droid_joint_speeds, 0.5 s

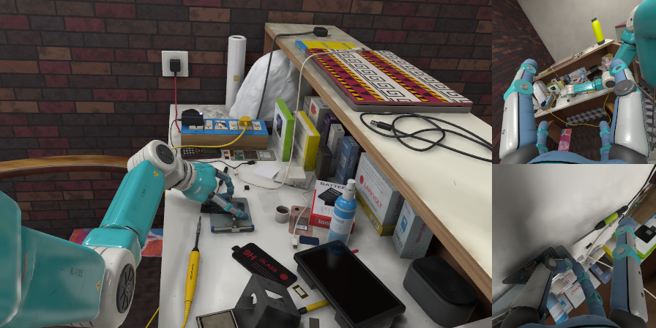R joints 34 11 18 63 -42 -64 68, 587 -538 22, 37 -72 -59, 13 -59 80, 0, tips 0 -5 121, 83 0 119, 0 5 122, -77 0 121. L joints 35 41 -13 135 -83 50 -86, 337 62 396, 8 -99 -7, -95 -10 31, 126, tips 0 73 123, 73 0 123, 0 -73 123, -73 0 123. Torso joints 432. Camera -131 -443 528, 85 -16 -51, -14 -99 7

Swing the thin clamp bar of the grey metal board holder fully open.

[-0.07, -0.02, -0.01, 0.03, -0.09, 0.14, 0.20, 1.00, 0.000, 0.000, 0.000, 0.000, 0.000, 0.000, 0.000, 0.000, 0.000, 0.000, 0.000, 0.000, 0.01, 0.00, -0.01, 0.00, -0.01, 0.00, 0.00, 0.00, 0.000, 0.000, 0.000, 0.000, 0.000, 0.000, 0.000, 0.000, 0.000, 0.000, 0.000, 0.000, 0.000]
